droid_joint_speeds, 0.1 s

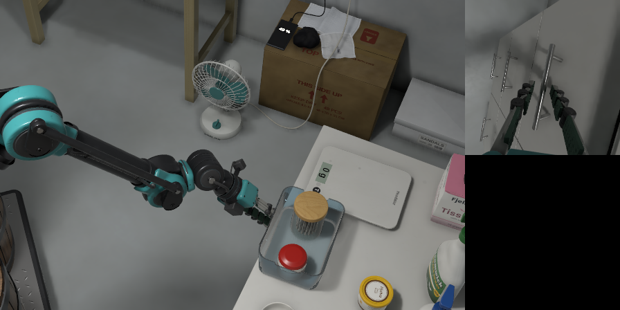R joints -91 55 142 -21 53 139, 267 823 77, 28 61 -75, 55 54 64, 35. Camera 1118 323 1659, -54 24 -80, 35 93 4

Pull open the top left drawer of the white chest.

[0.00, -0.01, 0.01, 0.00, 0.00, 0.00, 0.70]
